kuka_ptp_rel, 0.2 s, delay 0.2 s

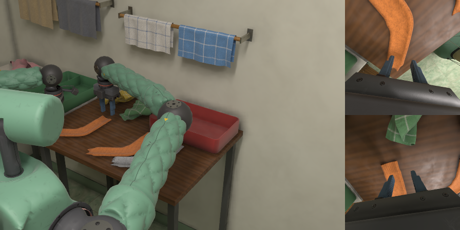R joints 97 -12 -91 62 -83 91 -106, 771 379 71, -1 0 -100, 0 -100 0, 45. L joints 129 82 -122 123 98 -93 -16, 578 485 70, 0 -1 -100, -83 -56 1, 45. Torso joints 455. Camera -357 -710 903, 73 48 -48, 56 -83 2

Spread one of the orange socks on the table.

R: PTP_REL {A1 -0.36, A2 -1.04, A3 -0.24, A4 -1.40, A5 -0.18, A6 -0.30, A7 -0.38}
L: PTP_REL {A1 -0.50, A2 0.73, A3 0.04, A4 -0.25, A5 -1.04, A6 0.26, A7 -0.90}
